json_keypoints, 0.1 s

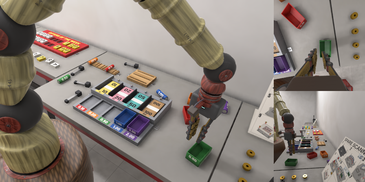R 533 -211 86, 0 2 -100, 25 -97 -2, 19. Base. Camera 93 -507 630, 43 68 -60, 86 -51 4
{"arm": {"points": [533.6, -212.8, 205.6, 528.5, -191.9, 85.9, 538.4, -229.6, 85.3]}, "base": [0.0, 0.0, 0.000]}

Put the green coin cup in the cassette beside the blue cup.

{"arm": {"points": [535.2, -216.5, 189.4, 530.9, -197.6, 69.4, 540.6, -235.4, 69.5]}, "base": [0.2, 0.1, 0.000]}
